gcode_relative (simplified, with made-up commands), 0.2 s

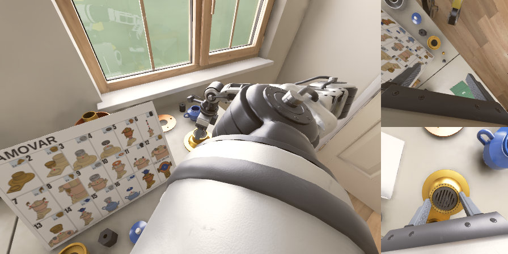R 220 -504 74, 20 1 -98, 5 -100 0, 68. L 390 103 320, 0 0 -100, 0 100 0, 110. Base. Head -66 43. Camera 74 -75 527, 30 -66 -69, -91 -41 0

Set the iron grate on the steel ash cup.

T1 G91 G1 X0.0 Y0.0 Z0.0 A0.0 B0.0 C0.0 S68.4
